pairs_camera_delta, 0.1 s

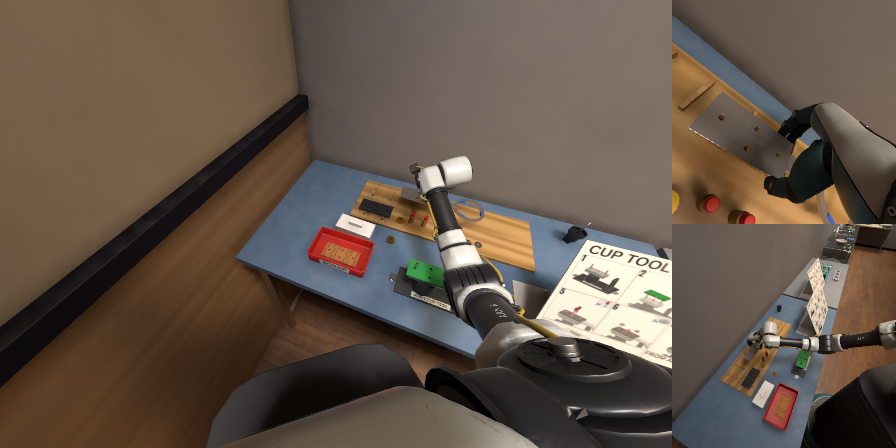R 341 -92 830, 2 64 77, 35 -73 59, 50, tips 15 13 124, 24 78 125, 6 78 126, -10 40 60, -22 40 54. Base. Head -15 50. Camera 663, 0 -64 -77

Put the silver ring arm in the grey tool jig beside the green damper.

position x=-32 y=+19 z=-41 rotation rx=-0.6 ry=-1.6 rz=-3.0 grip=-15 thumb thumb_x=+2 thumb_y=+30 thumb_z=-7 index index_x=-1 index_y=-15 index_z=-3 middle middle_x=-1 middle_y=-15 middle_z=-4 ring ring_x=+0 ring_y=+1 ring_z=-2 little little_x=+0 little_y=+0 little_z=-1 | base forward=+0 left=+0 turn_left=+0.0
